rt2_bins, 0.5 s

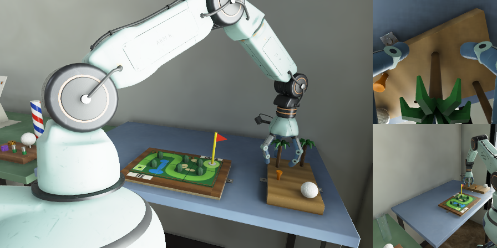R 297 -517 60, 0 1 -100, 31 -95 0, 69, tips 0 -43 147, 37 21 146, -37 21 147. Base. Camera -491 -199 410, 96 0 -29, 1 -100 4

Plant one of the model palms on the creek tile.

0 128 127 128 128 128 128 174 128 138 128 120 123 128 137 123 128 128 128 128
